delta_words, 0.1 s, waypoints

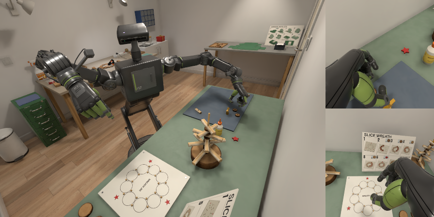R -216 293 445, 38 90 19, 48 -1 -88, 18, tips 15 23 124, 15 70 125, 6 43 75, -10 40 66, -21 39 60. L 412 565 830, -38 89 -25, -54 1 84, 24, tips 16 -20 107, 17 -74 108, 6 -43 74, -10 -40 66, -22 -39 59. Base. Camera 671, -5 55 84, 100 9 0

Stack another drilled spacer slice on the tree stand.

R near 1 tipaway 0 close 1t500500500i500500500m500500499r500500500l500500500 L right 20 down 40 away 20 cw 4 close 1t500501499i500500500m500500499r500500500l500500499 B500500500
